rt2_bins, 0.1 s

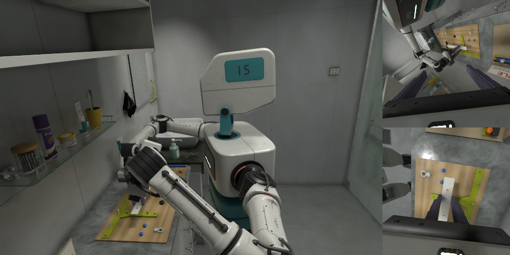R 457 -115 113, -1 0 -100, 97 -25 -1, 30. L 382 168 425, 16 -86 -49, 38 51 -77, 128. Base. Camera 296 804 765, -11 -94 -33, -99 13 -7

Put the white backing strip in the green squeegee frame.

0 146 127 128 128 128 128 210 128 128 128 128 128 128 0 128 128 128
